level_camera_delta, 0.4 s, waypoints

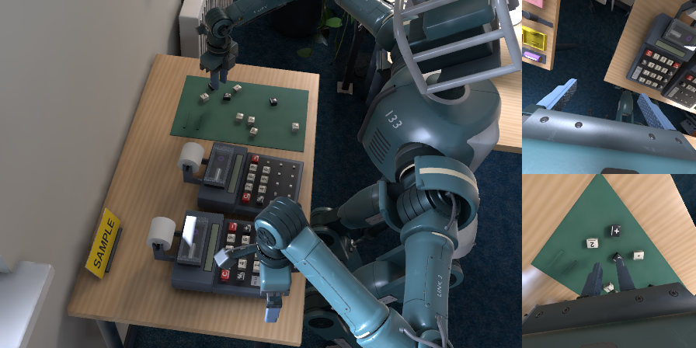R -46 1098 1175, 1 100 1, 60 -1 80, 25. L 76 896 442, 0 100 0, -4 0 100, 110. Base. Camera 1963, 5 79 61, 100 -7 0

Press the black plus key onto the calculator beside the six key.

R476525550500533501500 L500500500 B500500500
